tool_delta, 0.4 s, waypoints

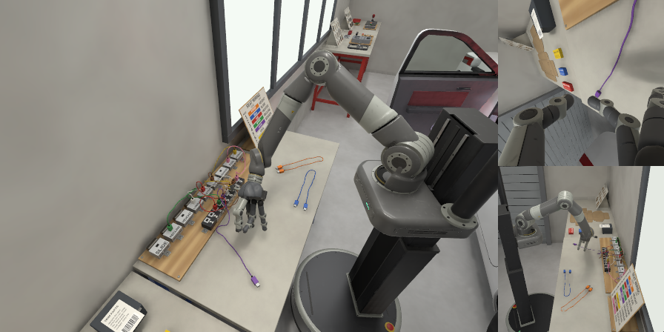R -29 795 571, -25 60 -76, 49 76 44, 24, tips 0 -25 176, 30 122 159, 0 22 178, -30 125 157. Base. Camera 951, 0 65 76, 100 1 0

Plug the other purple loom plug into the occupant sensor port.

R454493556469469526501t500500500i500503497m500500500r500500500
